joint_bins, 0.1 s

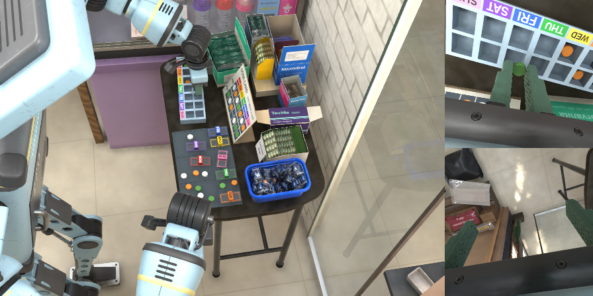R joints 73 39 -67 116 70 -102 70, 400 -164 949, 0 0 -100, 0 100 0, 110. L joints 56 59 -69 81 69 -66 28, 433 446 755, 0 0 -100, -10 99 0, 16. Torso joints 491. Base. Camera 415 -580 2066, 5 52 -85, 100 -6 2

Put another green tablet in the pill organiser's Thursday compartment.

128 128 128 128 128 128 128 255 127 129 129 124 130 129 123 33 128 128 128 128
